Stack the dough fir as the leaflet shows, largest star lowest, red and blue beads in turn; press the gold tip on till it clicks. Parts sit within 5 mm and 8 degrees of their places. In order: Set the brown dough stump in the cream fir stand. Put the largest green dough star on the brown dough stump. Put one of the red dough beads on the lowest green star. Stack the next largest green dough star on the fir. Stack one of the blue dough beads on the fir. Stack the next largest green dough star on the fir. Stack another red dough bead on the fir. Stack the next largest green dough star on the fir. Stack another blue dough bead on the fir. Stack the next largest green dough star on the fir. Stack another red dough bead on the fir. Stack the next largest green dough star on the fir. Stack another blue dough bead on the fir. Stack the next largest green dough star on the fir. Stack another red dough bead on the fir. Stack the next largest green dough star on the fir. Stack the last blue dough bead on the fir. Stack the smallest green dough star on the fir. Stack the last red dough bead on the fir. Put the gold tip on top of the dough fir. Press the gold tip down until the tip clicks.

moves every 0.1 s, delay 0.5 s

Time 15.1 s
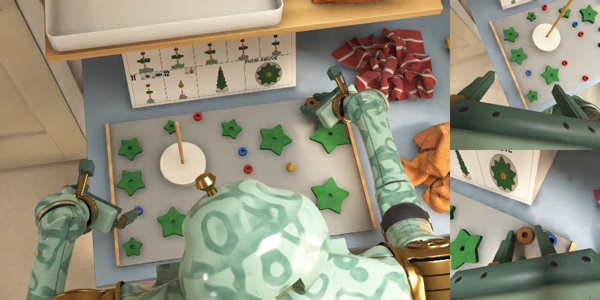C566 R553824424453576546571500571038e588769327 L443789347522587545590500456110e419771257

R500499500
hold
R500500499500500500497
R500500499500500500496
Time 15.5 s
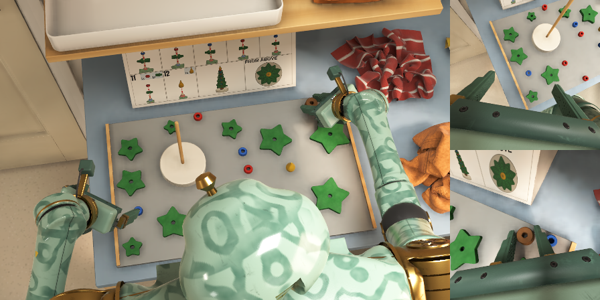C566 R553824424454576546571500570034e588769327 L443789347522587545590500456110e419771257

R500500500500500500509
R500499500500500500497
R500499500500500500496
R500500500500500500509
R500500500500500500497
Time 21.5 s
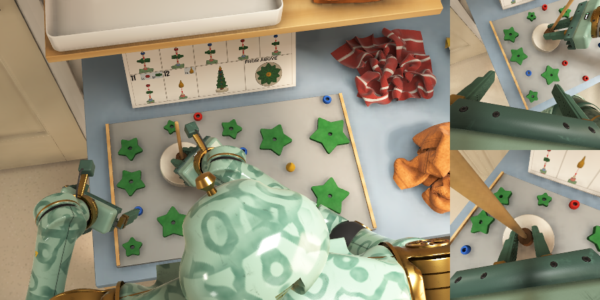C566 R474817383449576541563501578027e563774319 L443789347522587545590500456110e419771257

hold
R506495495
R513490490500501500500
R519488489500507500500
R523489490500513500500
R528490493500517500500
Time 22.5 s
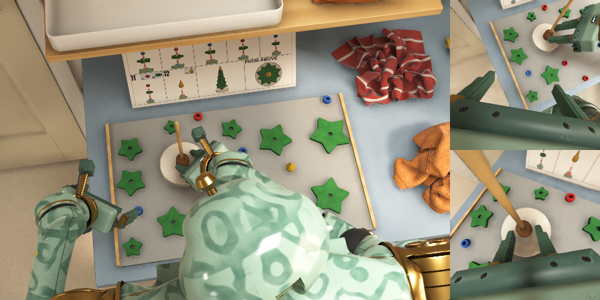C566 R479816380450575543566501575039e566776315 L444789347522587545590500456110e419771257

R533494506500520499503
R533495508500520499500
R533496509500520500509
R533497510501520500500
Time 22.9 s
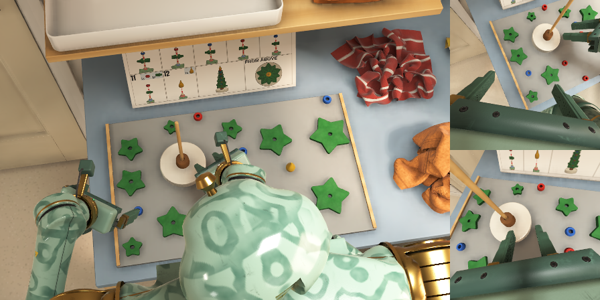C566 R492811378463576554583502555039e569779303 L443789347522587545590500456110e419771257

R532497510500519499510e493499494
R532497511500520500500e496499500
R532498512500520500510e499500505
R531499512500519499500e499500508
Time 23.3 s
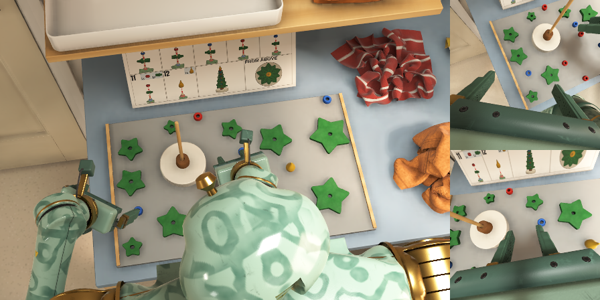C566 R506809380479576562596502529042e568780296 L443789347522587545590500456110e419771257

R531499512500519499510e496499508
R531500512500520500500e495498508
R530501512500520500509e495498511
R530501513500519500500e496498514
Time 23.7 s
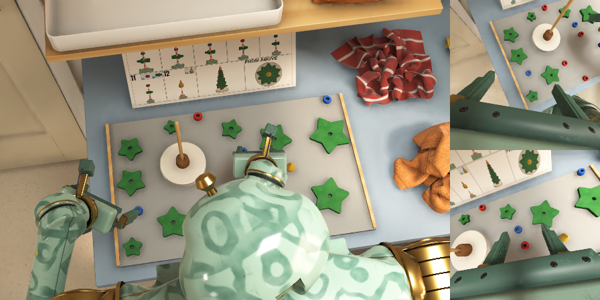C566 R520808385497576565600503501061e565780293 L443789347522587545590500456110e419771257

R530502513500519500500e495497514
R529502513500519500500e496497516
R528503513500519500500e498496519
R529504514500519500500e496495520
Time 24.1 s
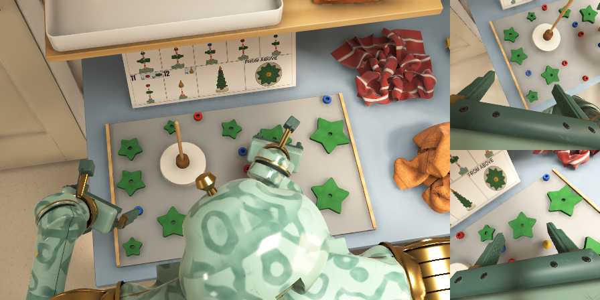C566 R533808390516577562596503472081e564780297 L443789347522587545590500456110e419771257

R528505514500519500503e493494519
R527507513500519499500e492493520
R525508512500519499500
R521510510501516500500
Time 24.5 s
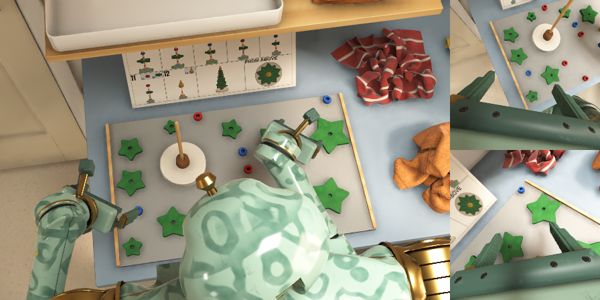C566 R546809396533577555584503446090e563779303 L443789347522587545590500456110e419771257

R515510508501512500500
R508505504500507500500
R503501501
hold
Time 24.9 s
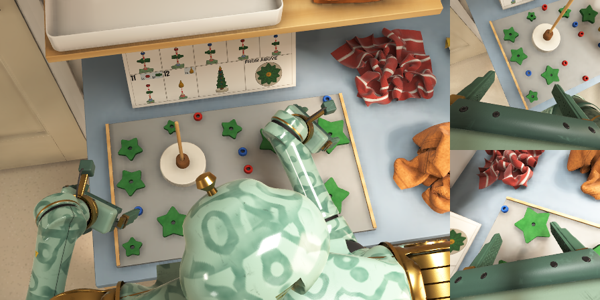C566 R558812403547577543565502424093e560776312 L443789347522587545590500456110e419771257

hold
R500513499
R500525499
R500524500
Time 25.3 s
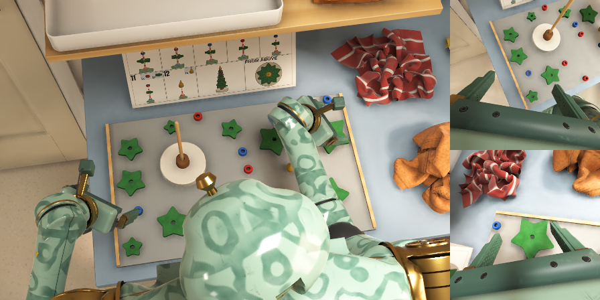C566 R565816406555577533549502413093e558773319 L443789347522587545590500456110e419771257

R500516500
hold
R500502499
R500500500
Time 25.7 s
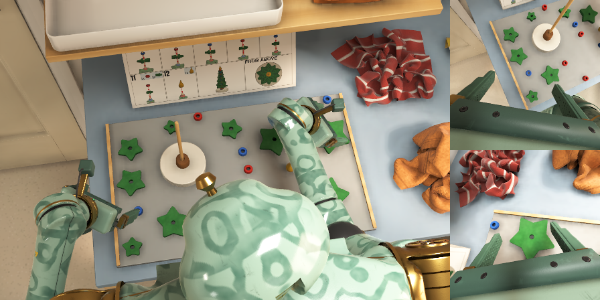C566 R565819406555577533549502413093e558773319 L443789347522587545590500456110e419771257

R500500500499500501497
R500499500499500500496
R500499500500500500500
R500500500501500500497
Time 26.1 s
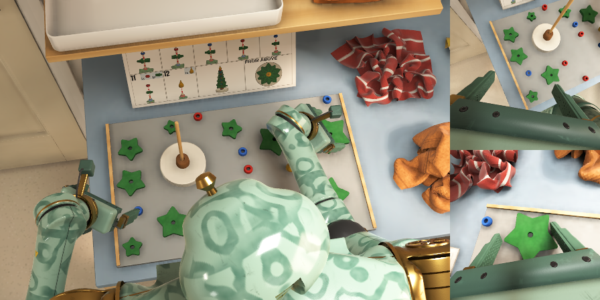C566 R565825406555577533549502413093e560773320 L443789347522587545590500456110e419771257

hold
hold
hold
hold
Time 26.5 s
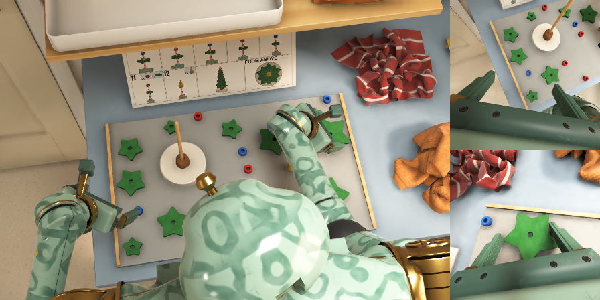C566 R565825406555577532549501413089e559773320 L443789347522587545590500456110e419771257

R500500500500500500497
R500499500500500500496
R500499500500500500508
hold
R500500500500500500508
hold
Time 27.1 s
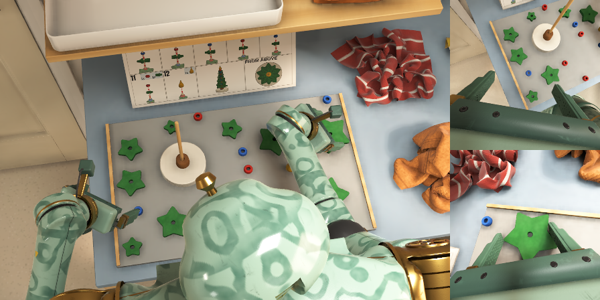C566 R565825406555577533549502413086e559773320 L443789347522587545590500456110e419771257

hold
hold
R500500500500500501508
hold
R500500500500500500500
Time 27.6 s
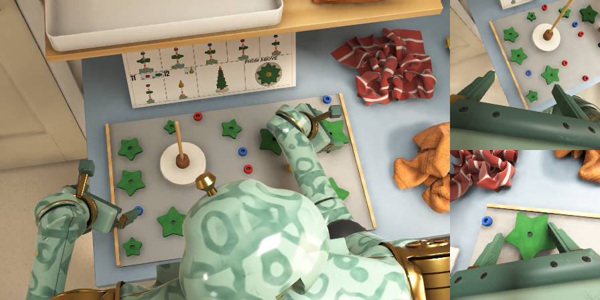C566 R565825406555577533549502413083e559773320 L443789347522587545590500456110e419771257

hold
hold
R501500500500500500508
hold
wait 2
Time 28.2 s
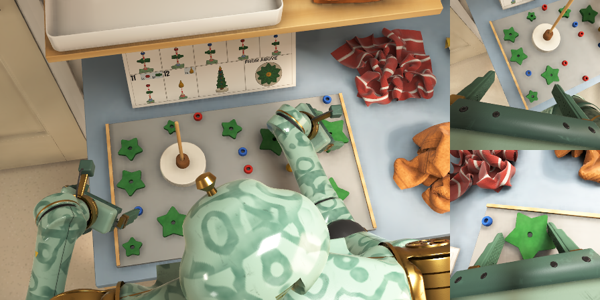C566 R565825406554577533549502413082e559773320 L443789347522587545590500456110e419771257

hold
R500500500500500500508
hold
hold
hold
R500500499500500500508
hold
hold
hold
R500500500500500500508
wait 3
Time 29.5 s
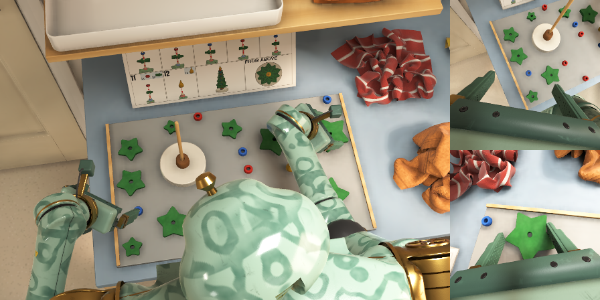C566 R565825406555577533549502413079e559773320 L443789347522587545590500456110e419771257

R500500500500500501508
hold
hold
hold
R500500500500500500508
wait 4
R500499500500500500508
hold
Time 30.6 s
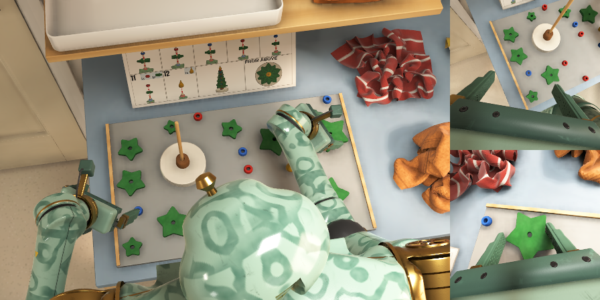C566 R565825406554577532549502413077e559773320 L443789347522587545590500456110e419771257

hold
R500492500
R499484500501499500500
R495475498500493500500e503505490
R489468496500487499500e505507485
R482463493500484499500e502506483
R476463491500483500500
R472465490500483500500
R470468490500483499500e500503491
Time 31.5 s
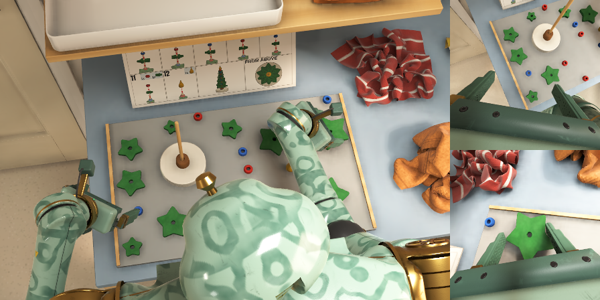C566 R565822406554577533550502413076e559773319 L443789347522587545590500456110e419771257

R466468489500482499500e504503496
R466470489499482500500e500501496
R465471489500482500500e498500500
R463471489500482500500e499499503
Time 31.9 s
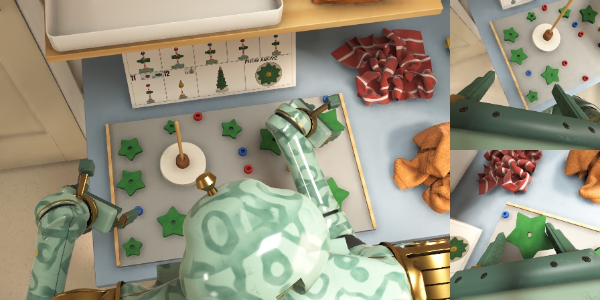C566 R557807403545577545568503427076e560776312 L443789347522587545590500456110e419771257

R462473490500482500500e495498504
R461473490500482500500e493496507
R461474490500482500500e493495510
R460474490500482500500e494494514
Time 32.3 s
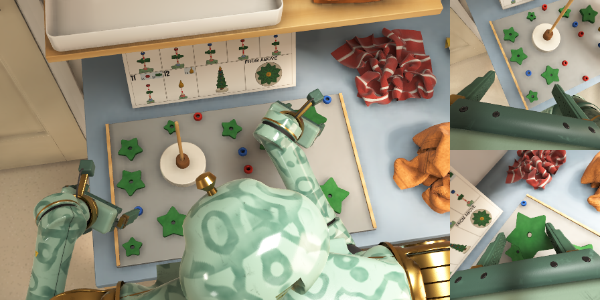C566 R544793399532577555585502447076e560777309 L443789347522587545590500456110e419771257

R459475491500482500500e492493516
R458476491500482500500e488492515
R457477491500482501500e488490517
R456479490500482500500e488489516
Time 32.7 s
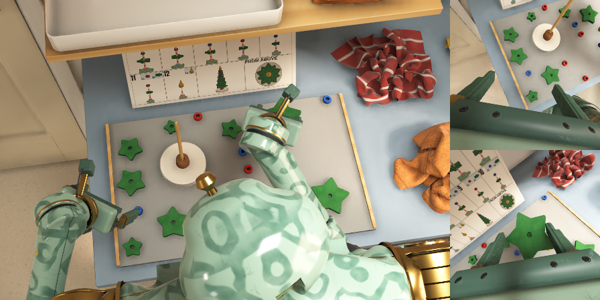C566 R527781394517576563596502472076e558776310 L443789347522587545590500456110e419771257

R455482490500482500500e486488515
R454485491500482501500e490486520
R453491491500482501500e493486521
R454497491500483500500e493487518
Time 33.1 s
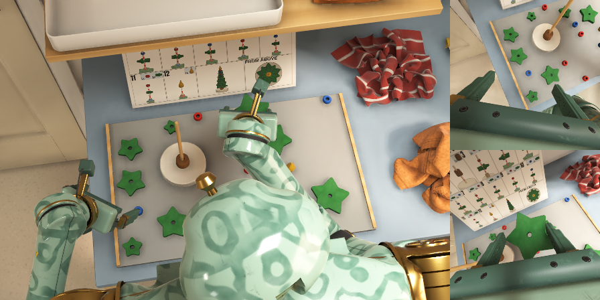C566 R510771389500576565600502498076e554773316 L443789347522587545590500456110e419771257

R462504493499485500500
R474507495499489501500
R487505497500494501500
hold
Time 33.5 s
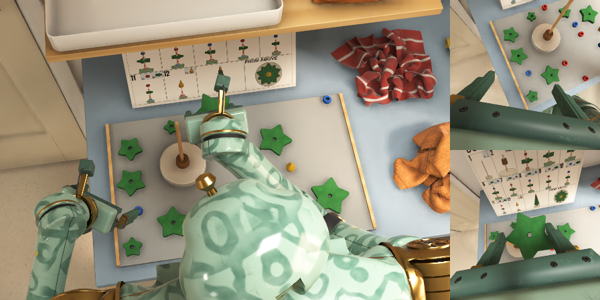C566 R490763385483576563597501525076e549768324 L443789347522587545590500456110e419771257

hold
hold
R501502500
R501505500
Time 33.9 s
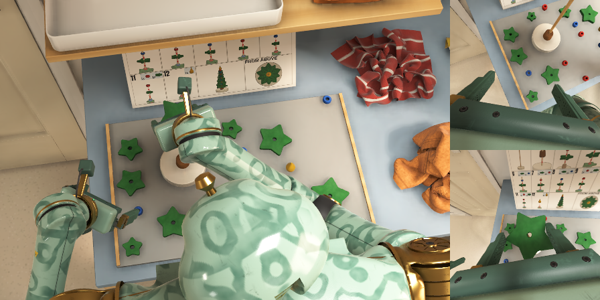C566 R474764382470576558589501545076e547764329 L443789347522587545590500456110e419771257

R501506500
R501508500
R500512500
R500517500
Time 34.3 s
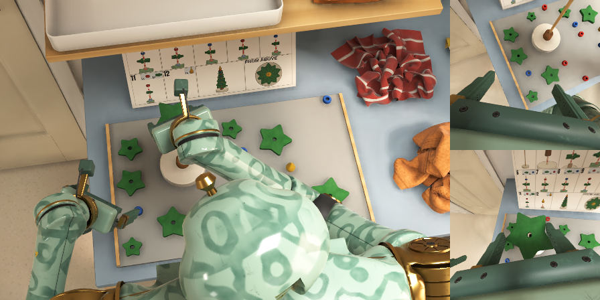C566 R473764381469576557589501547076e547764330 L443789347522587545590500456110e419771257

R500523499
R500527499
R501528500e513504501
R500528500e513503502
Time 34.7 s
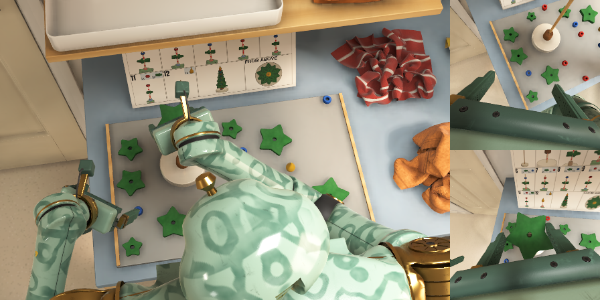C566 R474767381469576557589501546076e549764330 L443789347522587545590500456110e419771257

R500528500e511503500
R501528499e509503499
R501529499
R500528500
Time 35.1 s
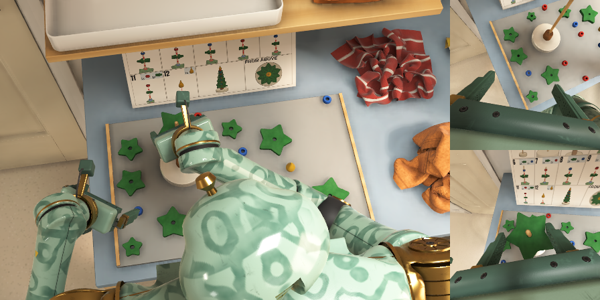C566 R473777382469576557589501546076e553766329 L443789347522587545590500456110e419771257

R500528500
R501529499
R501528499
R500527499
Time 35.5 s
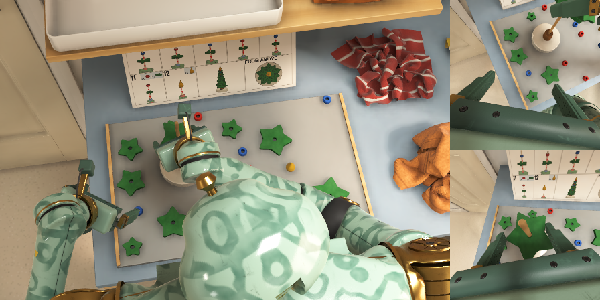C566 R473788382469576557589501546076e557768329 L443789347522587545590500456110e419771257

R500525500e501500501
R500521500e501499501
R501512500
R501505499500500500516
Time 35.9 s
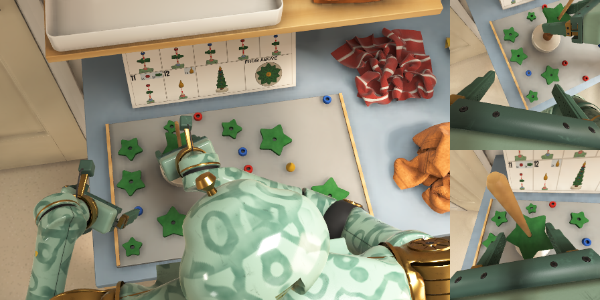C566 R474802382469576557589501546076e559769328 L443789347522587545590500456110e419771257

hold
hold
hold
hold
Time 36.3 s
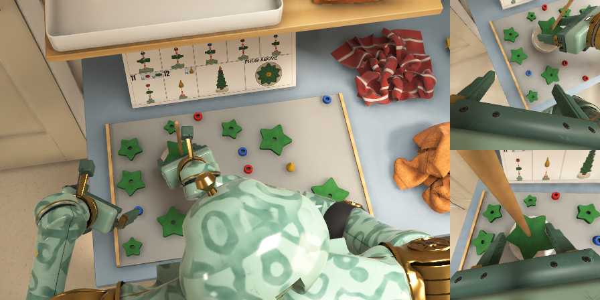C566 R473813382469576557589501546076e560769328 L443789347522587545590500456110e419771257

hold
R500492499 L512506502501504499460
R503484497 L524513504502509498460
R515484490500497500500 L534518506503513498460e519509502
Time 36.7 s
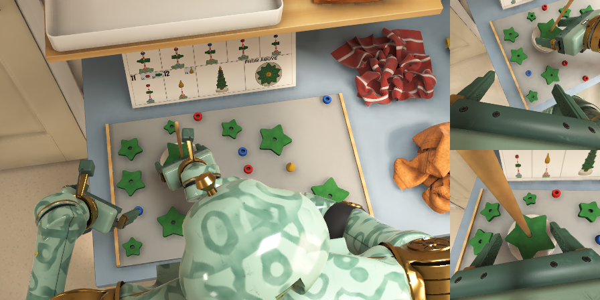C566 R474814382469576557589501546092e560769328 L443789347522587545590500456110e419771257

R529488483500494500500 L540520506504515498460e522510503
R539491482500493500500 L544521506504516497464e520509504
R545494484500493500500 L544522506504516497500e518507506
R547497486500493500500 L543522506504516496500e517506508
R549498487500493499500 L543521505503517496500e516506510
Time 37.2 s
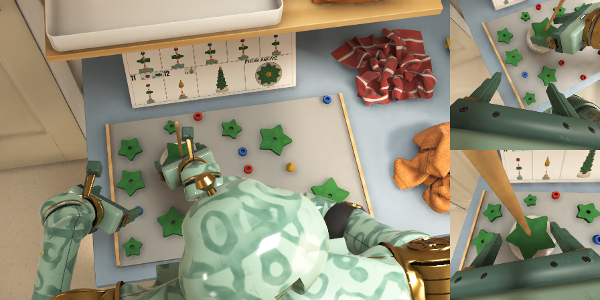C566 R474811381469576557589502546092e560769327 L448792348526586545587499451072e422772257

R549499488500493499500 L543521505503517496500
R549501489499494500497e556482496 L542521506503516496500
R550502489499495500500e555477494 L535520506503514497500
R550502490500495500500e553474491 L527517505502511497500
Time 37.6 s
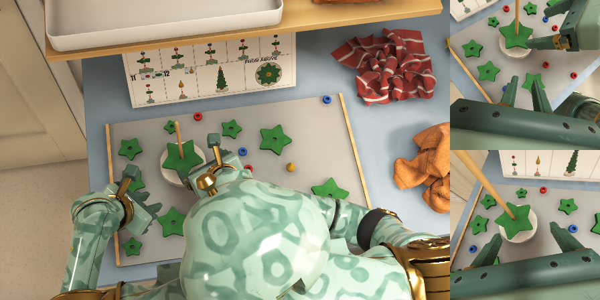C566 R489807374464576554584502554092e579772325 L466801351539582542573500432027e431776260

R550503490500495500500 L515509502501506498500
R549504490500495500497 L504503500
R549505492500496500500
R549507492500497500500
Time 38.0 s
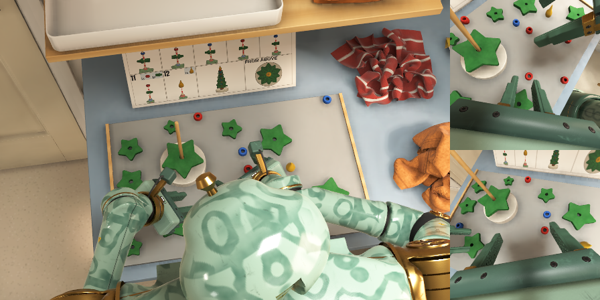C566 R510806369459576550578501562089e603767323 L484811353553578534555500416027e437779265

R549509493500497500500
R547511494
R539515498500498499500
R528517501
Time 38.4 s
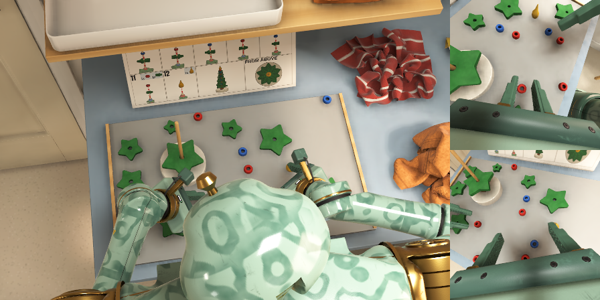C566 R532808364455576547574502567086e625755318 L491815355558576530546500411027e440779269

R515511502
hold
hold
hold
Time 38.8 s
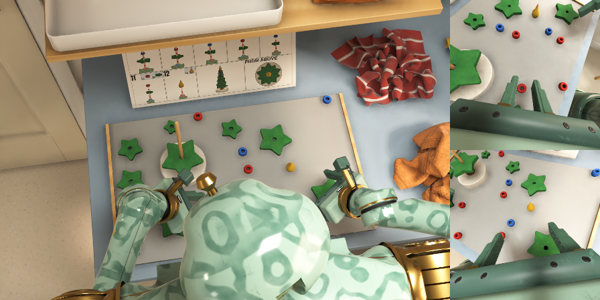C566 R553811362453576546571502570086e639740311 L491816355558576530546500411027e440779269

hold
R500500500 L500512500500495500500
L500523500500490500500
L500523500500492500500
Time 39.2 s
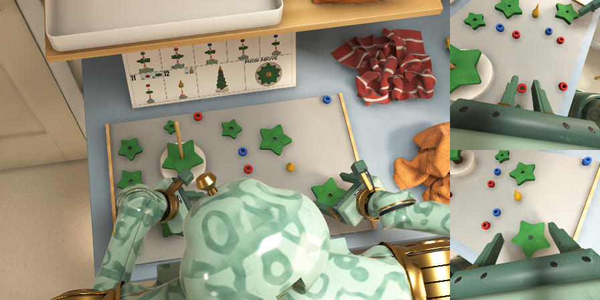C566 R560816362453576545570501571086e642737309 L491816355558576530546500411027e440779269

L500516500
L500509500500499500500
hold
hold
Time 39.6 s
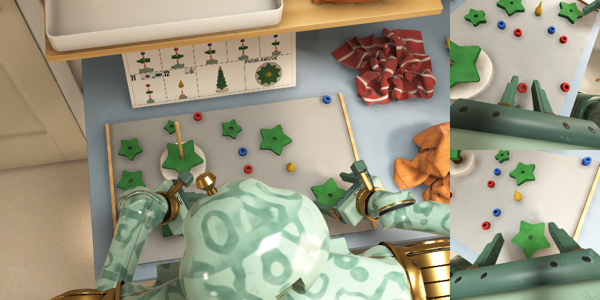C566 R560816362454576545571501571086e642737309 L491819355556576533550500414027e441780268

L500499500500500500497
L500499500500500500496
hold
L500500499500500500497
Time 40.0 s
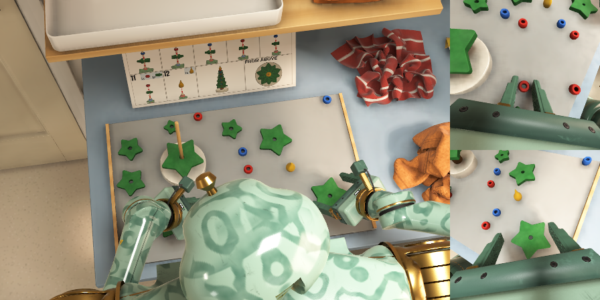C566 R560816362454576545571501571086e642737309 L491825355555576536555500416027e443780265

hold
hold
hold
hold
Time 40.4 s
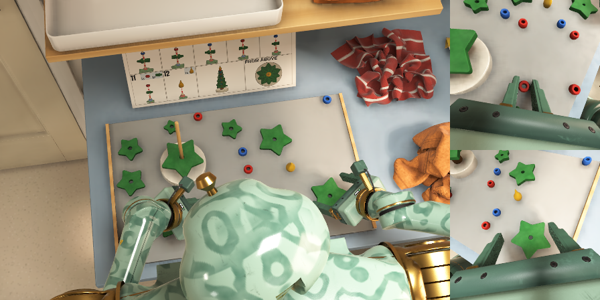C566 R560816362454576545571501571086e642737309 L491825355555576536555500416023e443780265

R499512500
R499524499
R500524499
R500516499
R500508500
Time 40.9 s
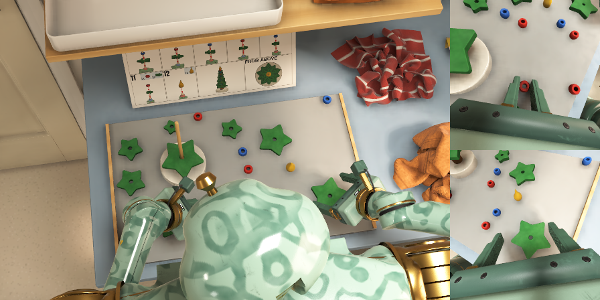C566 R560816362454576545571501571086e642737309 L491825355555576536555500416020e443780265

R500502500499500500500
hold
R500499500500500500497
R500499499500500500496
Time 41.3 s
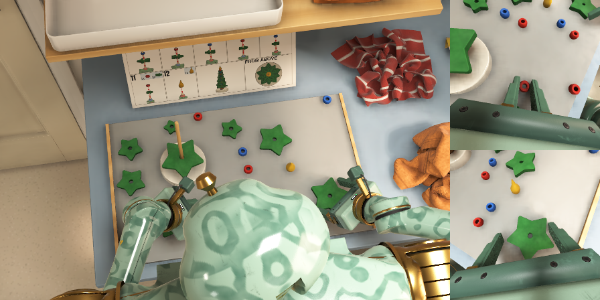C566 R560824362453576545571501571086e639741309 L491825355555576536555500416020e443780265

R500500499
R500500500500500500497
hold
hold
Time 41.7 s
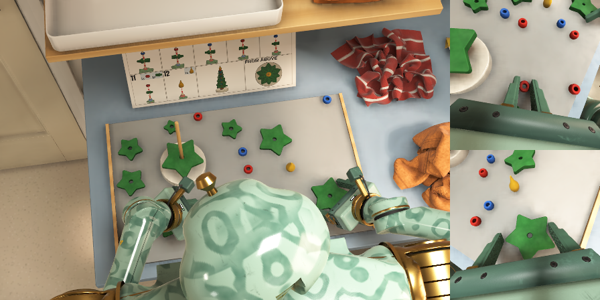C566 R560826362453576545571502571085e638743309 L491825355555576536555500416020e443780265

hold
hold
L500492500
L499483501e502500500
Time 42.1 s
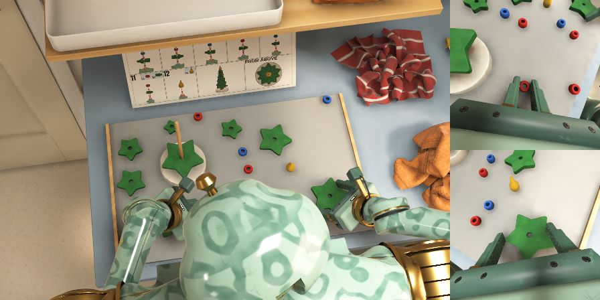C566 R560826362453576545571502571079e638743309 L491825355555576536555500416020e443780265

R500500500500500500497 L499471503500498500500
R500500500500500500496 L500461506500496500500
R500500500500500500509 L498455510500495500500
R500500500500500500497 L496452513500495500500
R500499500500500500509 L494451515500495500500e501500523
L493451517500495500500e501499529
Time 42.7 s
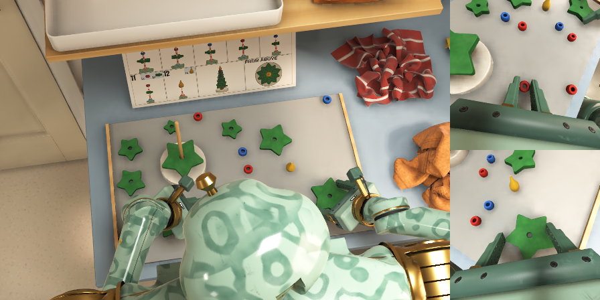C566 R560826362453576545571502571079e638743309 L491822355555576536555500416020e443780265

L492451518500495500500e497497535
R500500499 L491452519500496499500e493494539
L490453520500496499500e491491542
L488453522500496500500e488487545
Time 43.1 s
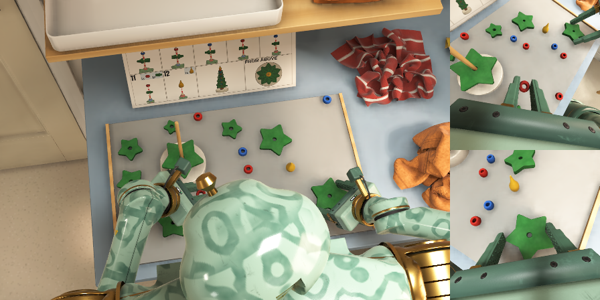C566 R560826362453576545571502571078e638743309 L490803358552576539560500420020e443780270

L485458526500497500500e487483545
L484465530500497500500e488481541
L487483528e495486527
L491499522500498500500e502494513
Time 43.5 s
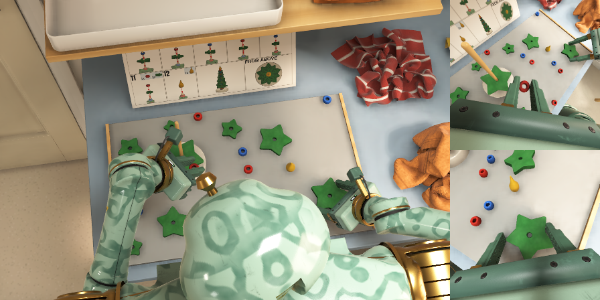C566 R560826362453576545571502571077e638743309 L487782366549576543566500425020e442779283

L495504512
L498502504
hold
hold
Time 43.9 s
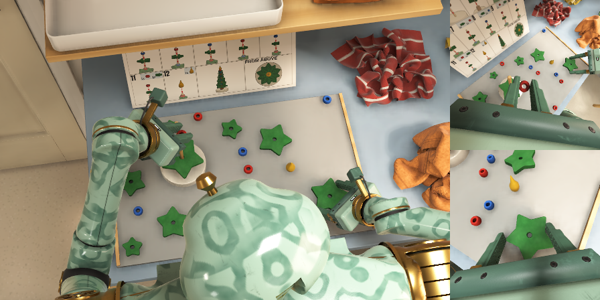C566 R560826362453576545571502571077e639742309 L481765377547576545570499428020e437772302

L500501499
L501503499
L500505499
L500508499
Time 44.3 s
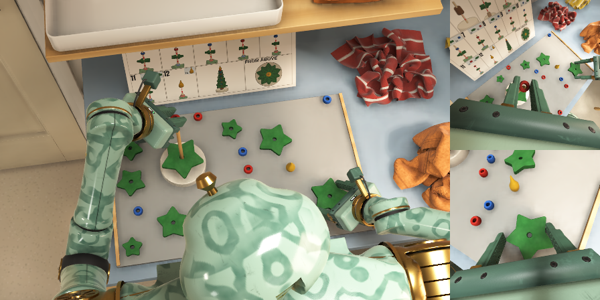C566 R560826362453576545571502571077e639743309 L478765383546576546571499429020e437770306

L500513500
L500519500
L500533500e511511480
L500548499e514513474
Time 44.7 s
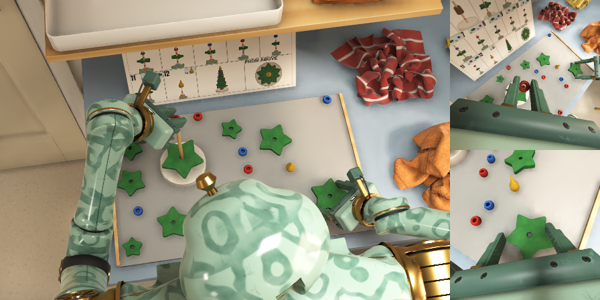C566 R560826362453576545571502571077e638743309 L478765383546576546571499430020e438771305

L500554499e512512473
R500500500500500500497 L500554499e509508476
R500500500500500500496 L500555499e507506480
R500500500500500500509 L500552499e506505484
